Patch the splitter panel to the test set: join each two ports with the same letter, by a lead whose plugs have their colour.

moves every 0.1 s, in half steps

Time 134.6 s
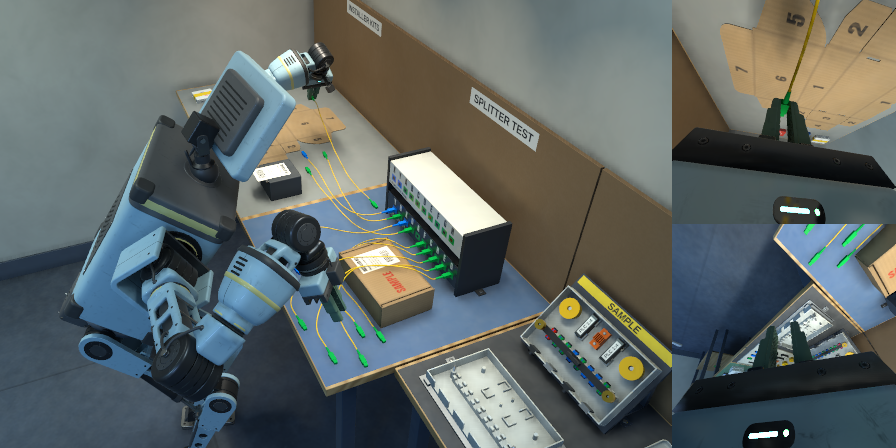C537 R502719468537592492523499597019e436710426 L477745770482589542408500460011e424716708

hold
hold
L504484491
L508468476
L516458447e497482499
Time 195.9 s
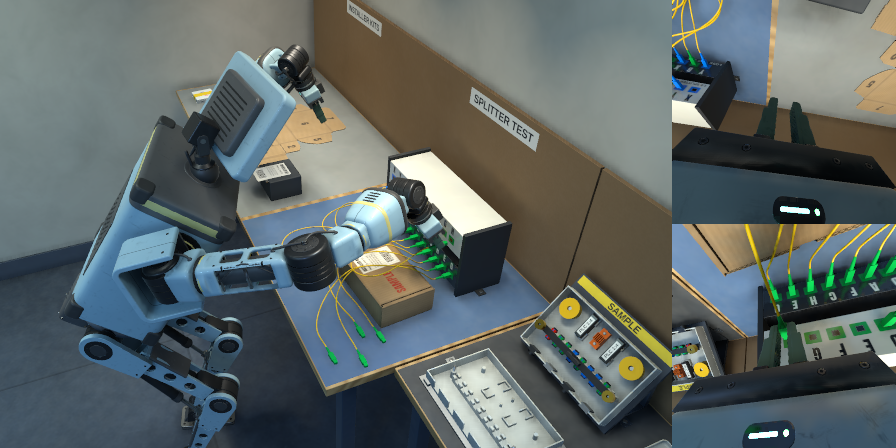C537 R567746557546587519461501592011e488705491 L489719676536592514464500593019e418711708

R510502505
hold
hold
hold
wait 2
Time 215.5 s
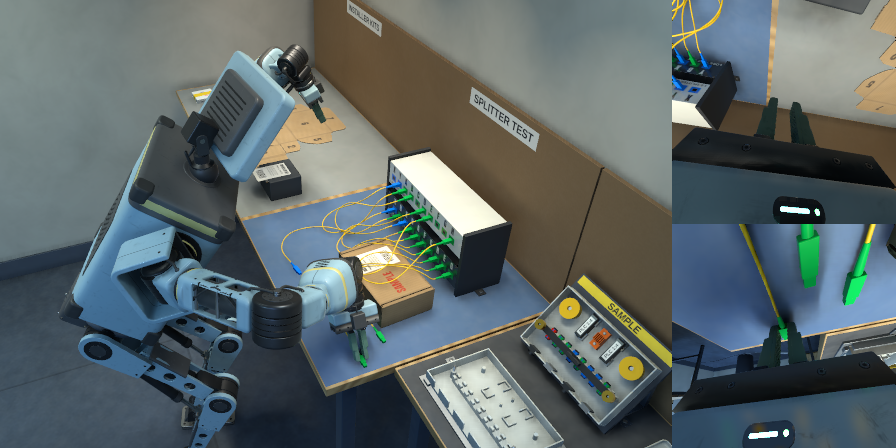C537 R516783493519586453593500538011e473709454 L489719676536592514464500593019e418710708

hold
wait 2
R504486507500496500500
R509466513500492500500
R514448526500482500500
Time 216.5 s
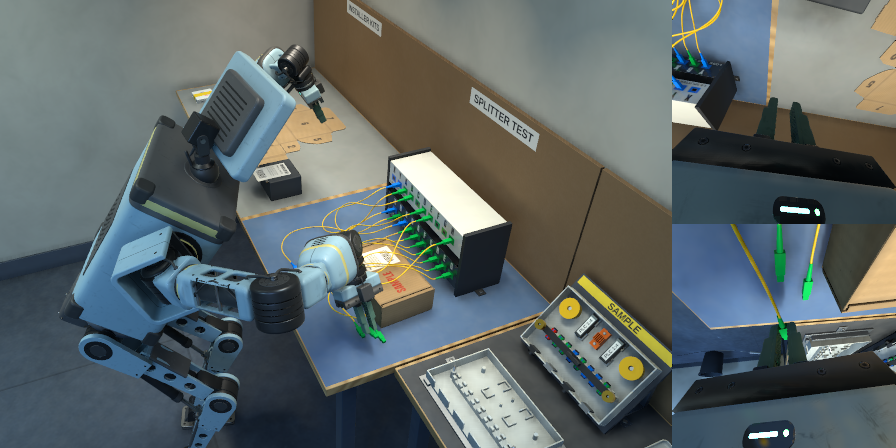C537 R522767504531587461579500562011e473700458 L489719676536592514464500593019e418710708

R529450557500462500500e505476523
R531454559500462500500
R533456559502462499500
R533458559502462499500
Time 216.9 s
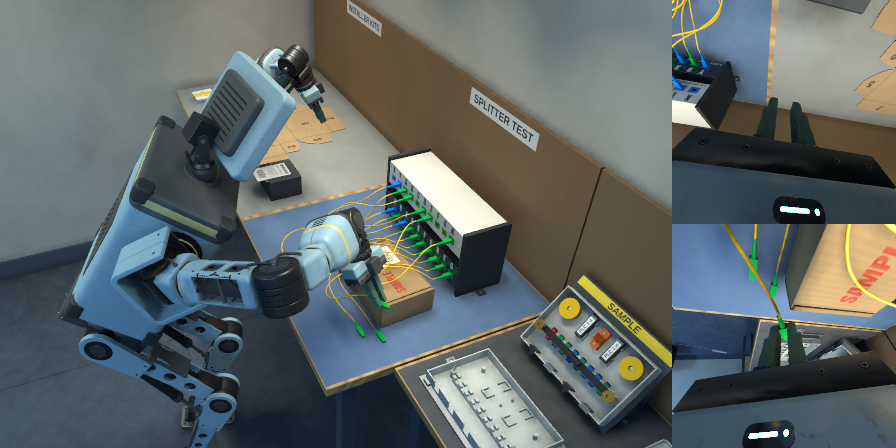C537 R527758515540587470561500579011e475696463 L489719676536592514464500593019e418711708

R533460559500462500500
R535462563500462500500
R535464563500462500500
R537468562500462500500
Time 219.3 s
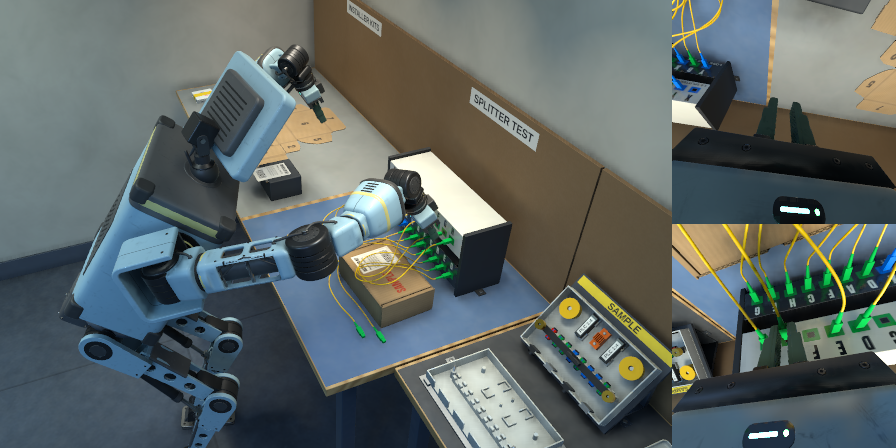C537 R564745566544587520460499592011e488704498 L489719676536592514464500593019e418710708

R510500508
R510500505
R510500505
R513500506
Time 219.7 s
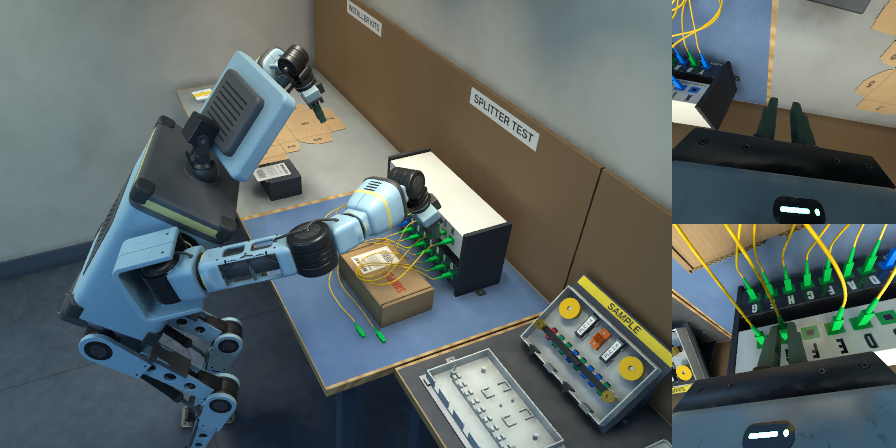C537 R566746567544588520460499592011e488705502 L489719676536592514464500593019e418710708

R514498507
R514498507
R517500508
R520500509
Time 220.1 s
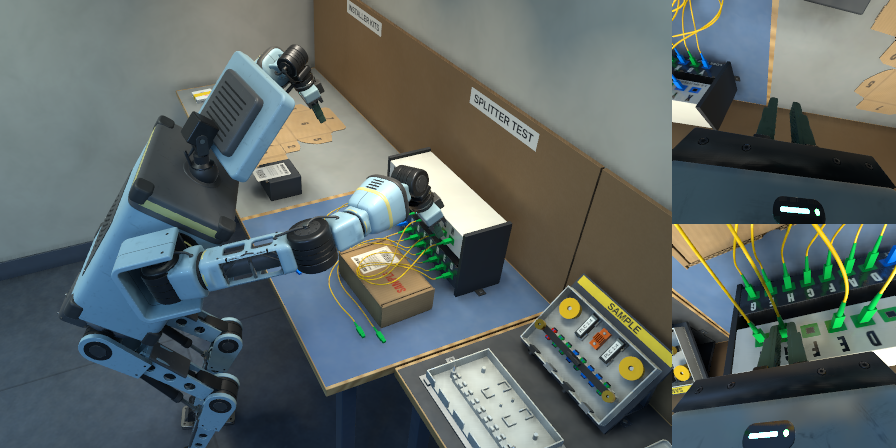C537 R568745568543588519460499592011e488706506 L489719676536592514464500593019e418710708

hold
hold
hold
R509500504
R506500501
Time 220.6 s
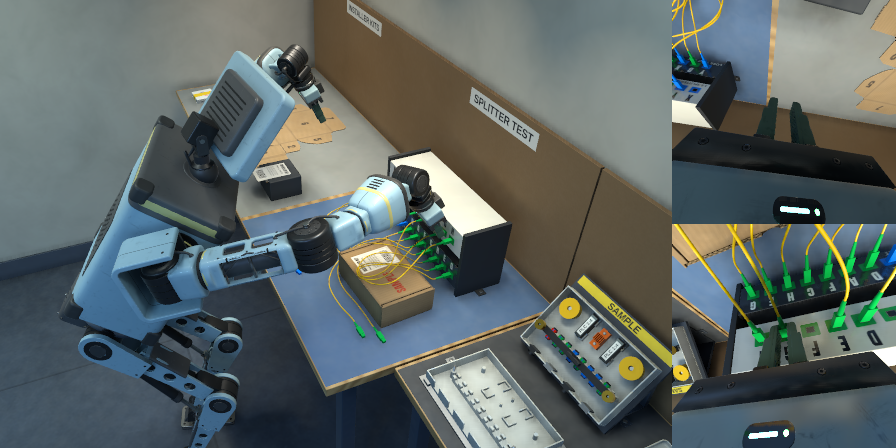C537 R568745568543588520460499592011e489706506 L489719676536592514464500593019e418710708

R500500500
R497500499
R497500499
hold
hold
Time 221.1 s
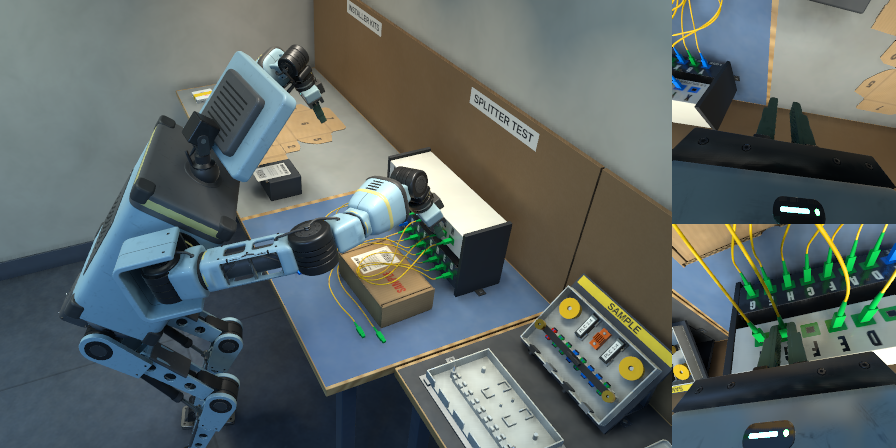C537 R568746568544587520460499592011e489706504 L489719676536592514464500593019e418710708

R497500499501500502510
R497500499501500502508
hold
hold
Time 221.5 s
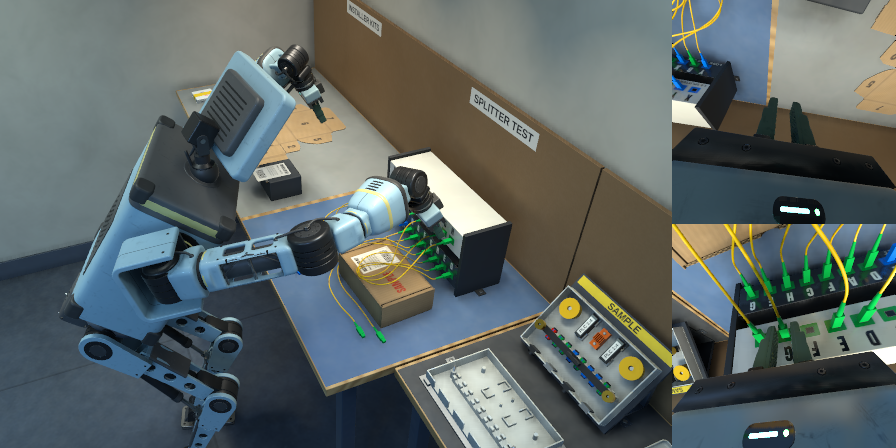C537 R568745568544588521460498592019e489706504 L489719676536592514464500593019e418710708

R497492495
R491478489500502500500
R478468476498510501500
R462466460498522504500
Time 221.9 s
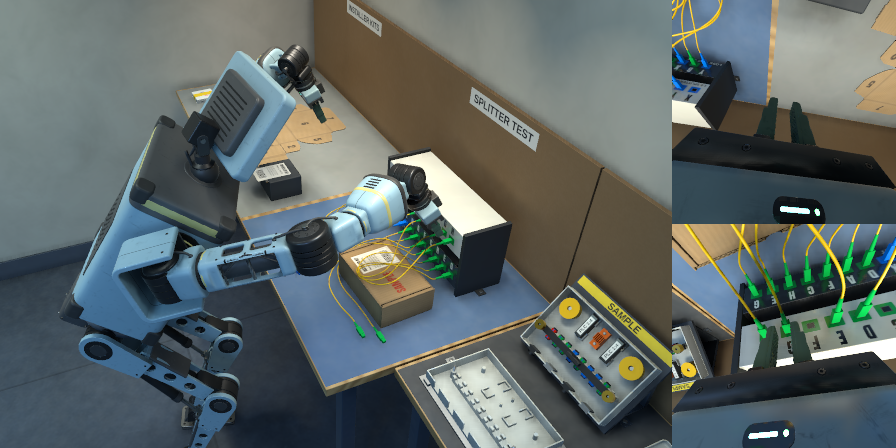C537 R566743566544588520462498592019e488703500 L489719676536592514464500593019e418710708

R453472445499532506500
R448482438500536507500
R447490436499536510500
R446496435499536510500e479472449
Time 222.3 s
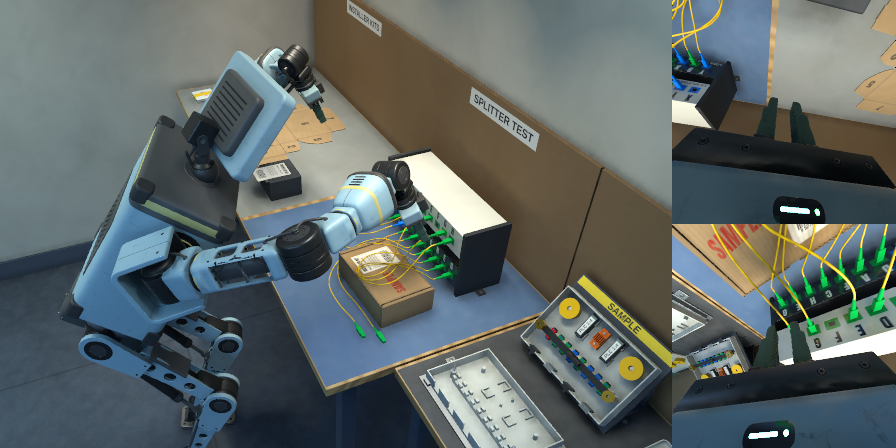C537 R556737554544590508484499599019e484696488 L489719676536592514464500593019e418710708

R446502435499536510500e477474449
R446504435501536509500
R446506435501536509500
R448508434500536507500
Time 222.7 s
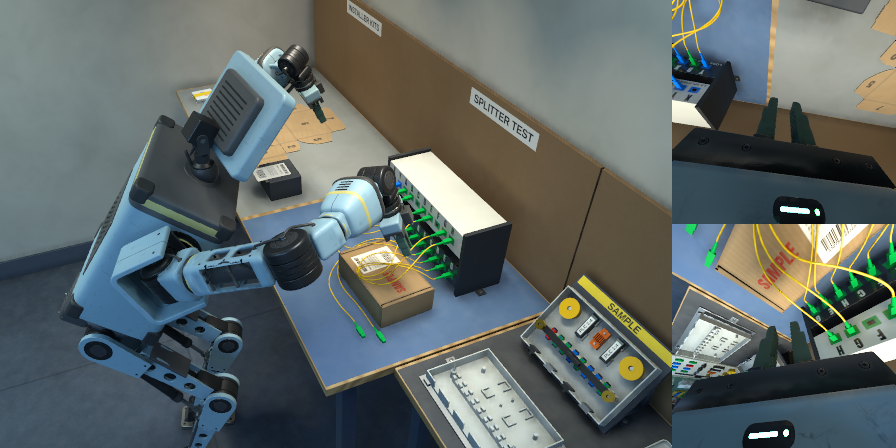C537 R543738538538592496515498599019e479692477 L489719676536592514464500593019e418710708

R449508435501536509500
R449510435503536508500
R448510434503538508500
R446512435503536508500e478518447
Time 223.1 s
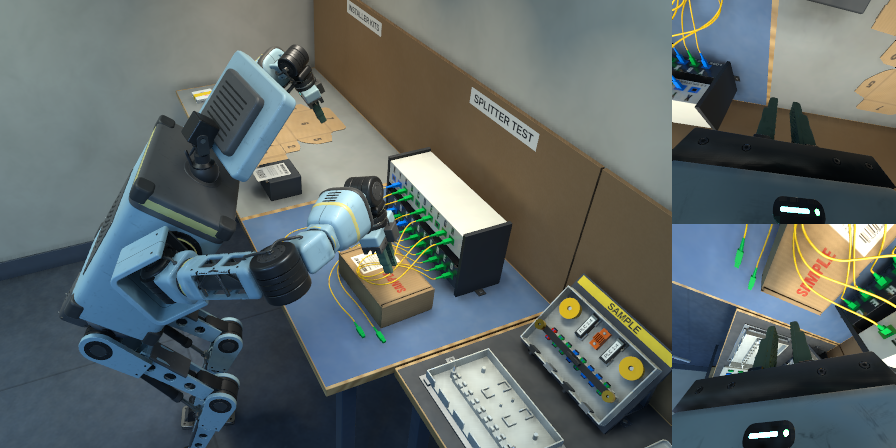C537 R533739526532594488538498592019e474692466 L489719676536592514464500593019e418710708

R447514436503536508500e478524447
R449514435503536508500e472514449
R451512434504536507500
R448514434504536507500
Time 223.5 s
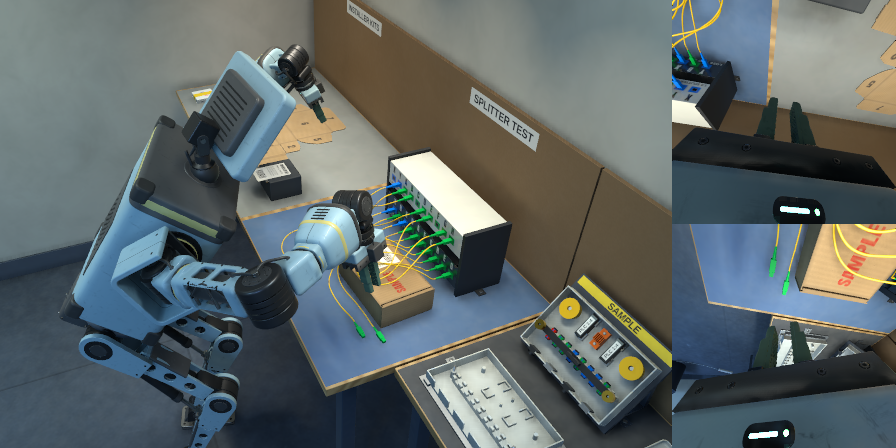C537 R520742510522596483564499576019e468695454 L489719676536592514464500593019e418710708

R448516434506536506500
R449516435506536506500
R449516435506536506500
R449518435506536506500
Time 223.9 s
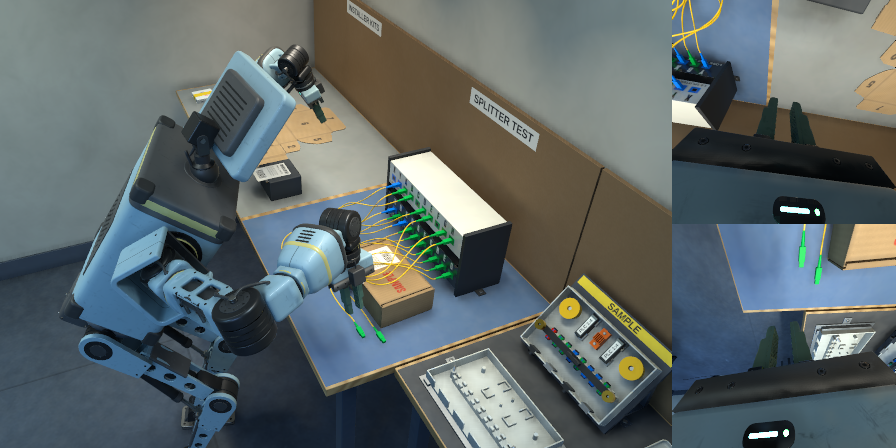C537 R509746495514597482583499556019e458700442 L489719676536592514464500593019e418710708

R449518435506536506500
R449518435506536506500
R449518435507536503500
R451518434507536503500
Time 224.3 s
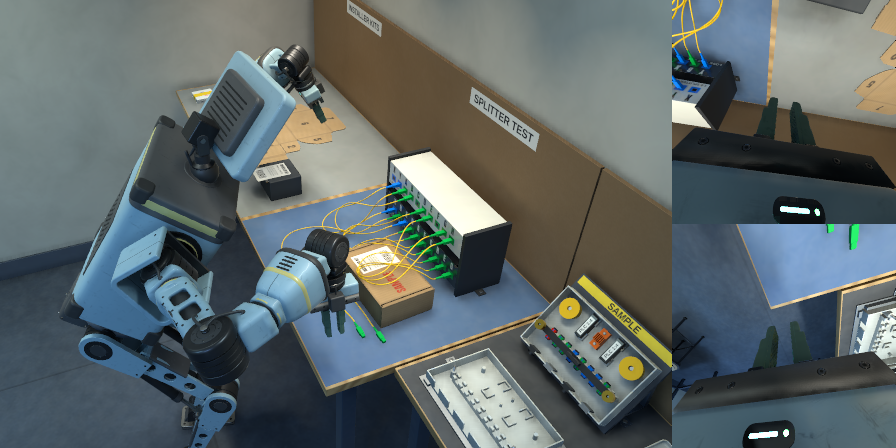C537 R498750481506599484595499532019e446707431 L489719676536592514464500593019e418710708

R451518434507536503500
R449518435507536503500
R449518435507536503500
R450518437506536501500
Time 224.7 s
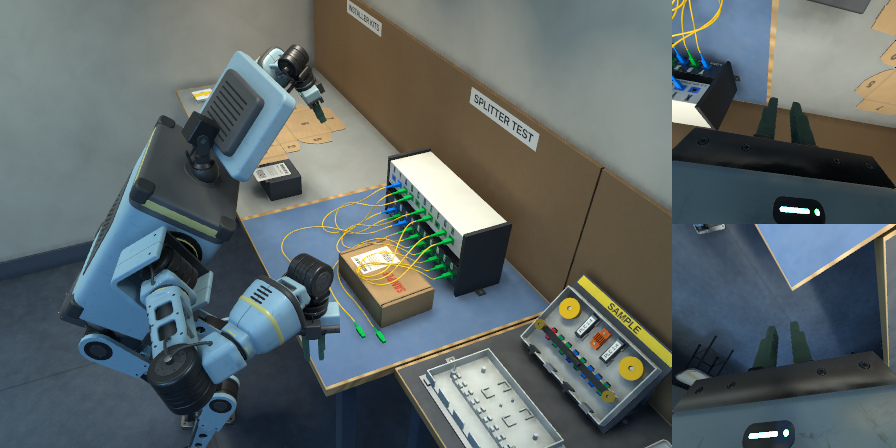C537 R487754467501599489600500505019e431717423 L489719676536592514464500593019e418710708

R454518439506532501500
R460518445504522500500
R470514460502512499500
R483506478
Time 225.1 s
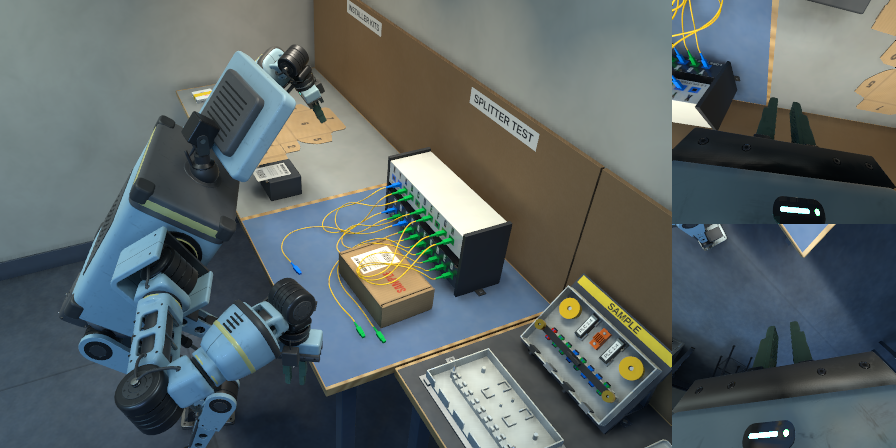C537 R479757456500600492599499488019e417726420 L489719676536592514464500593019e418710708

R494502490
hold
hold
R500500500
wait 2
B500500503
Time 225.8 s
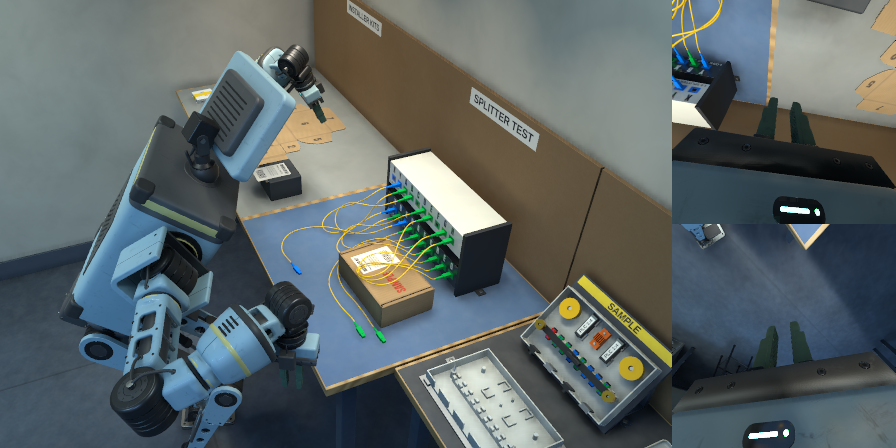C537 R478758454500600492599499487019e416727420 L489719676536592514464500593019e418710708

B499500513
B498500527
B496499541
B495499553
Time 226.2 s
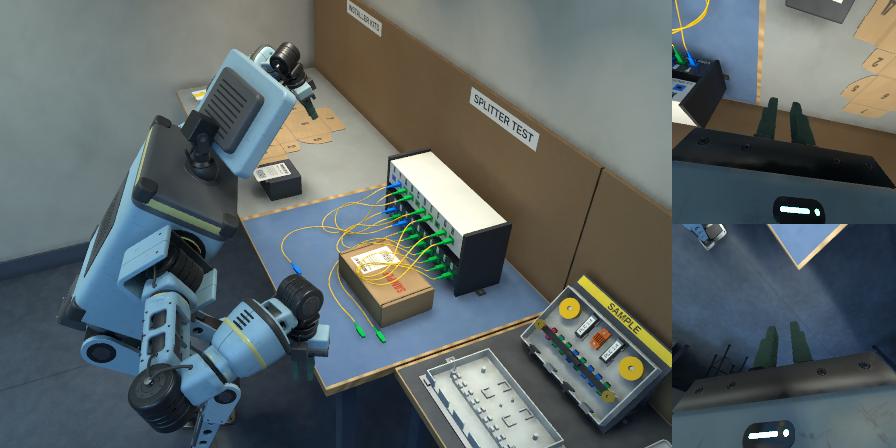C537 R485758461500600492600499494019e425727422 L480719683535592516458500591019e407710710

B495499562
B494499569
R500500500 B494498573
B494498574
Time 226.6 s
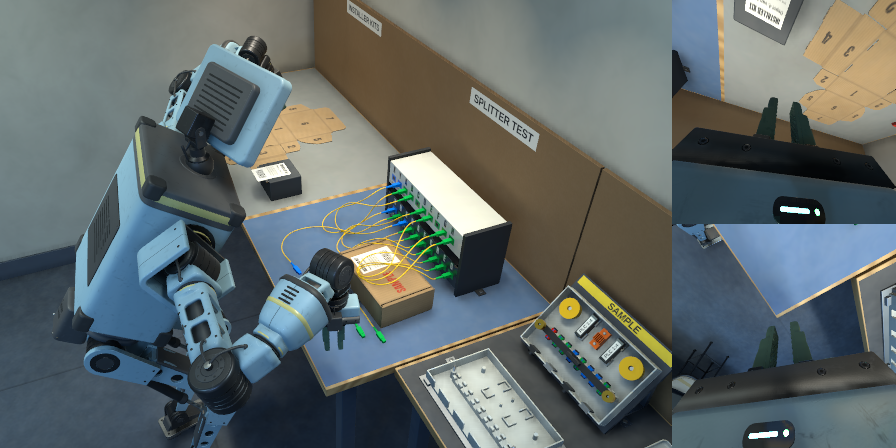C537 R499758480502600492599499512019e451727433 L455719698532592522442500582019e374710711

B494498572
B494499567
B495499559
B496499549
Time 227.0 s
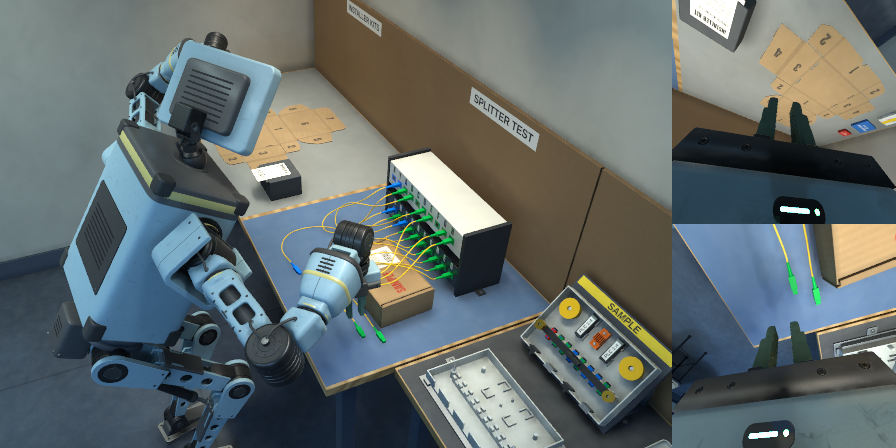C537 R512758508503600492594499534019e474727449 L420719710526592529425500566019e342711706

B497499537
B498500523
B499500509
hold
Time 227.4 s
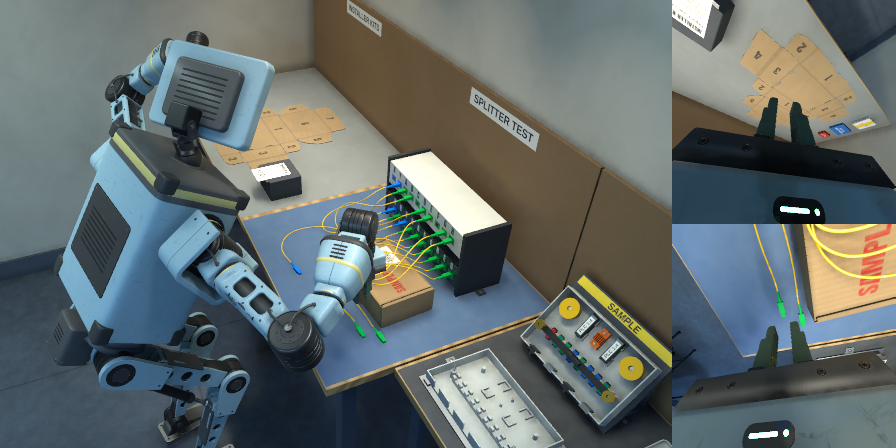C537 R516758518504600492591499542019e481727456 L407719712524592531420500560019e330711702

hold
hold
hold
hold
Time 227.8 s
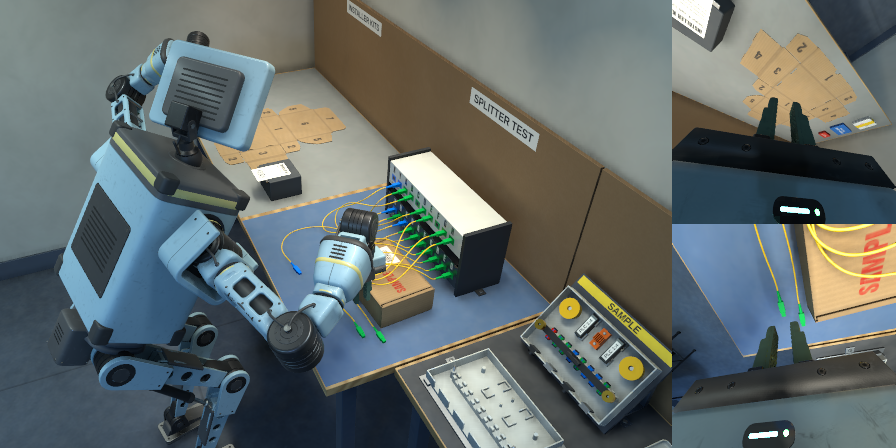C537 R516758517504600493591499541019e481727455 L408719712523592531420500560019e331710702

R499514498
R499530498
R498552497
R498566497
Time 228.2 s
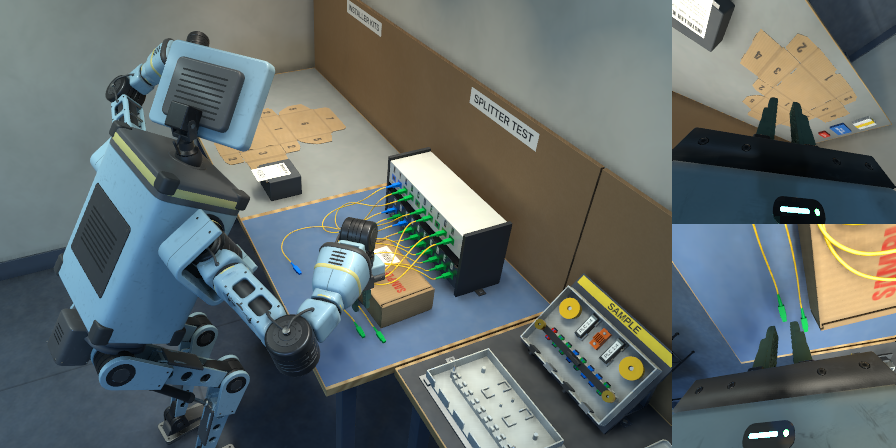C537 R515766517504600493591500541019e480728454 L408719712523592531420500560019e331710702

R498564497498500501500e489502490
R498552497e493500493
R499532498e494500494
R499516498
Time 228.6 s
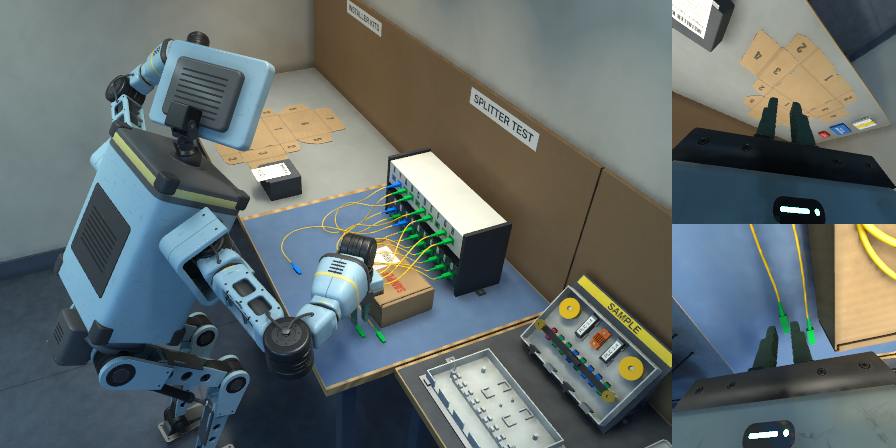C537 R515776516503600492591500541019e478729453 L408719712523592531420500560019e331710702

R500504500
R500502500
hold
hold
R502510499
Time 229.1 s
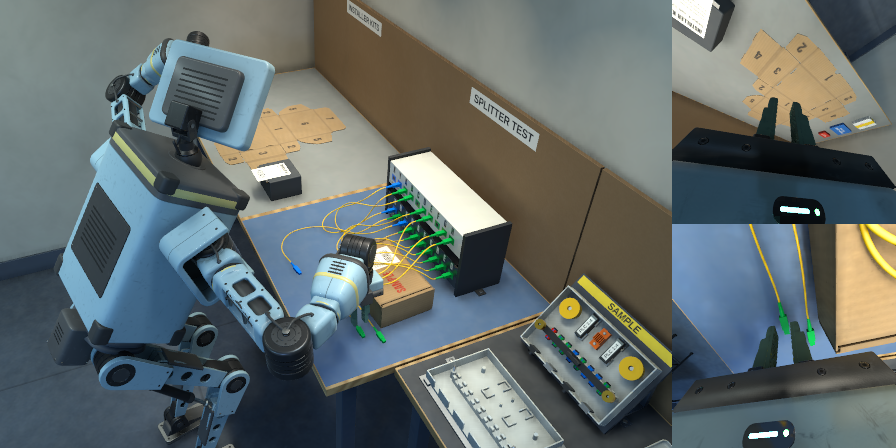C537 R515776516504600492591500541019e478729453 L408719712523592531420500560019e331710702

R501520497
R501528497
R499530498
R500526500
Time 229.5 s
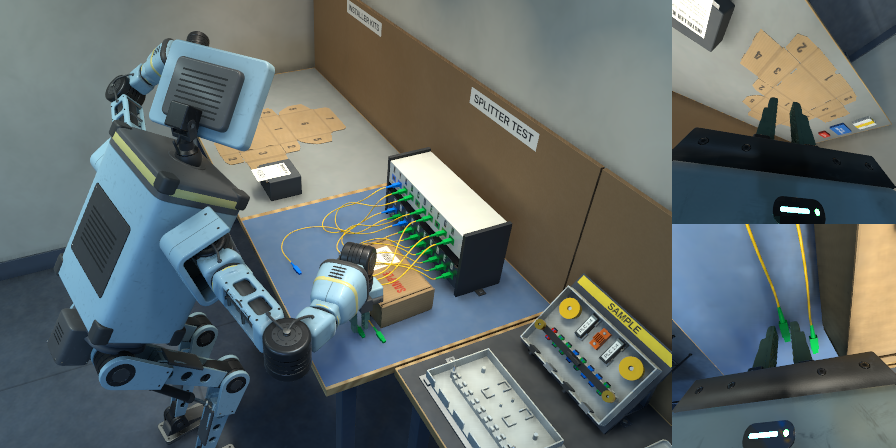C537 R515782516503600492591500541019e477729452 L408719712523592531420500560019e331710702

R500518500
R500512500
R500506500
R500504500500500500481
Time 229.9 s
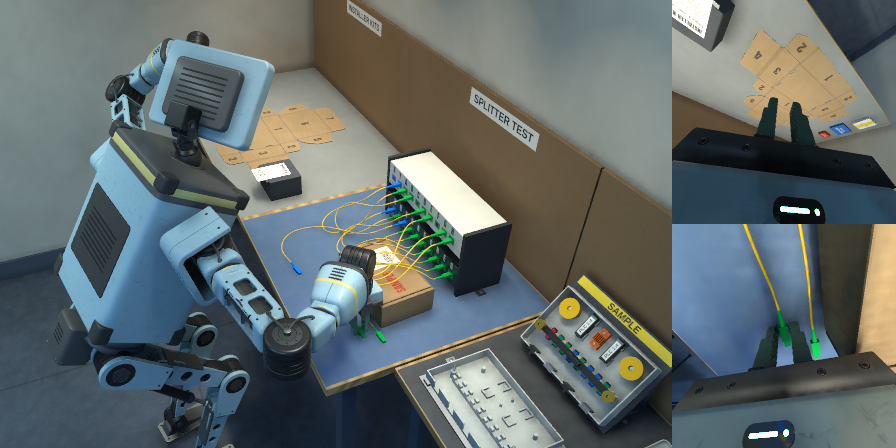C537 R515784516503600492591500541018e477729452 L408719712523592531420500560019e331710702

hold
hold
hold
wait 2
R502486503
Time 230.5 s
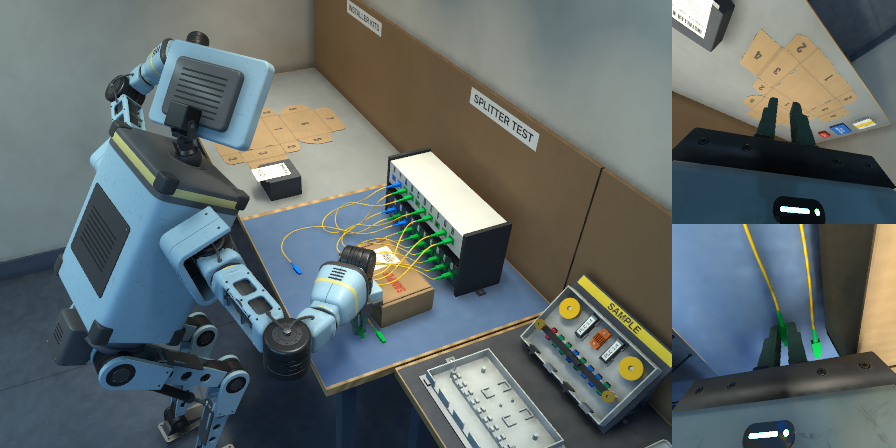C537 R515784516503600492591500541011e477729452 L408719712523592531420500560019e331710702

R501466509499494498500
R497444521500482500500
R495432529500470500500
R497428535500464500500
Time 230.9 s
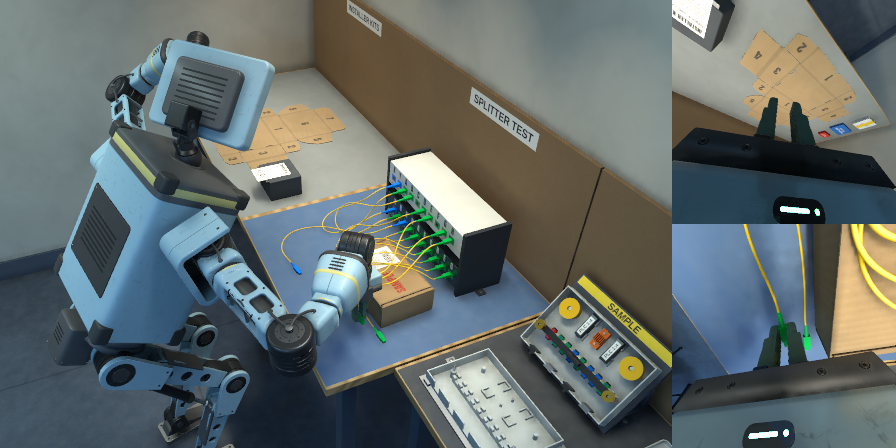C537 R515773520505600492585500552011e480727454 L408719712523592531420500560019e331710702

R499430539500462500500
R501430542501462502500
R503432546501464502500
R507434548502464499500
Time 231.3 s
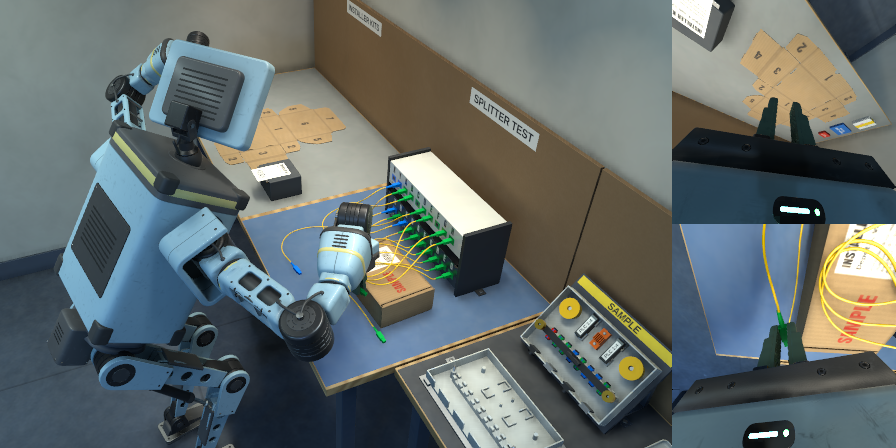C537 R515758529506600494567500574011e488722461 L408719712523592531420500560019e331710702

R510436548502464499500
R516440551500462500500
R523444554500462500500e537464550
R533454555500464500500e533462552
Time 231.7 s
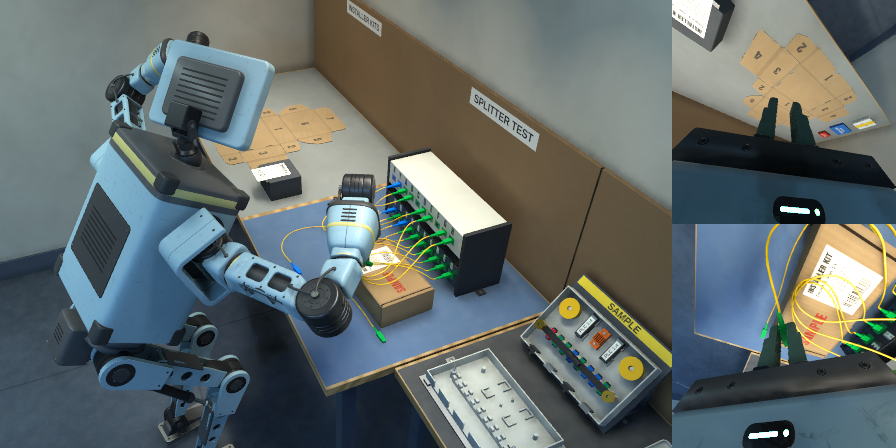C537 R517746538508600497547499588011e496716471 L408719712523592531420500560019e331710702

R543464556500464500500e532468553
R552480555500462500500e529474553
R559492555502462499500
R562502553501464497500
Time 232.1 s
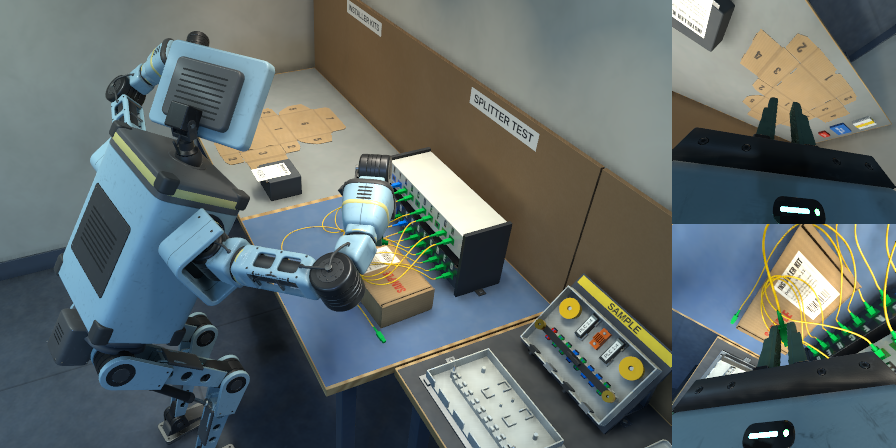C537 R527740550507600499520500598011e502710483 L408719712523592531420500560019e331710702

R563508550501464497500
R565512549502464499500
R563516547500462500500
R564518544499462498500
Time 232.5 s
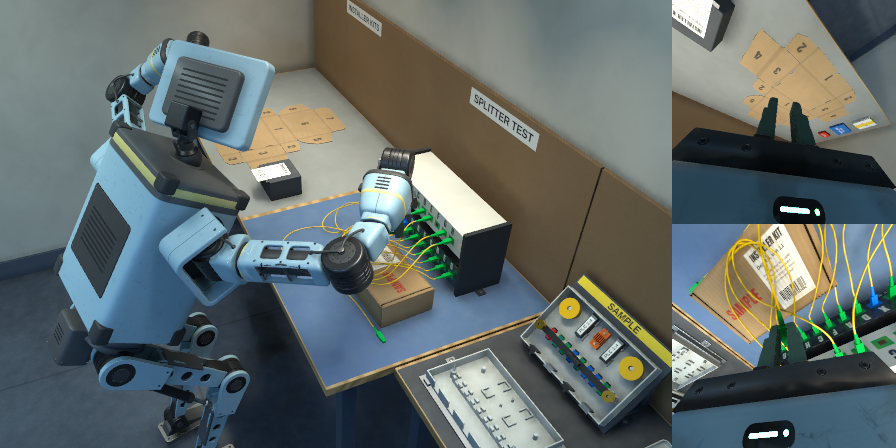C537 R542742563507600502489499599011e508709495 L408719712523592531420500560019e331710702

R563520543501464497500
R560520538502468499500e513500551
R554518532500472500500e510496548
R544510524499480498500
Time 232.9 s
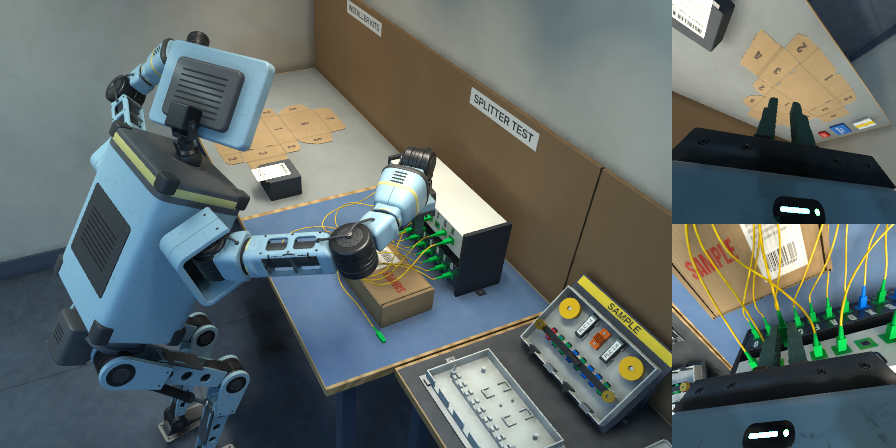C537 R555746571506600504465498594011e511709506 L408719712523592531420500560019e331710702

R535506518501488497500
R523504509
R510500505
hold
